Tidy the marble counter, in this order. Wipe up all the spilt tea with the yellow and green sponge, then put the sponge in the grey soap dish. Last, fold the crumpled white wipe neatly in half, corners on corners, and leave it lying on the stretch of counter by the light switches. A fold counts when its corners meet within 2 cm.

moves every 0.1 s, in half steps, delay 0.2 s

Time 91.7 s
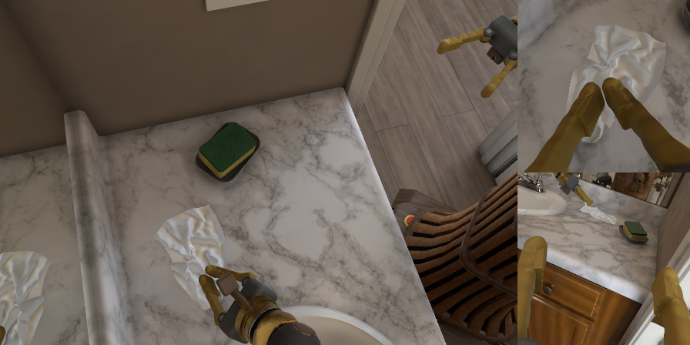C565 R596676386417508445445501584100e675632471 L484700299440557557554476580002e585652232

L536506510481474510500
L540510509481470510500
L544514506481464510500
L545516504481464510500
L545516502485466507500
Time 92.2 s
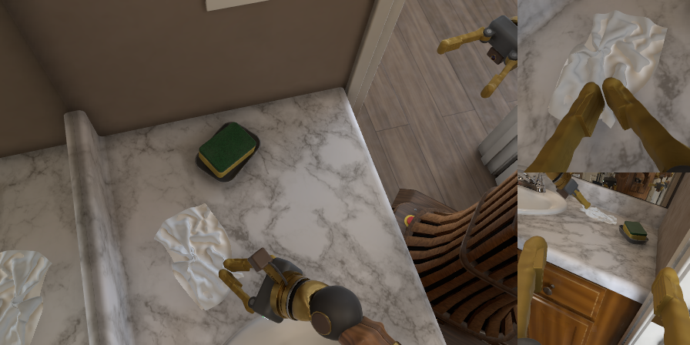C565 R596677386417508445445501584100e675632471 L492702301428558538540491591002e589652229

L545516502489474506500
L545514500494480503500
L543516500498486500500
L538514499500490500500
L530512498500492500500
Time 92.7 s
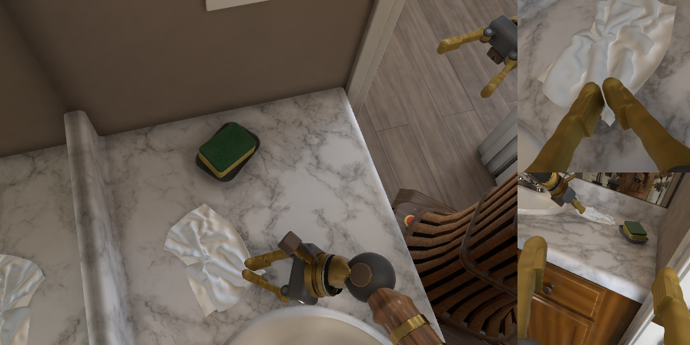C565 R596677386417508445445501584100e675632471 L501705302420557517521500598002e588652230

L520508498500494500512
L512504500
L506500499
hold
L504496497500500500514
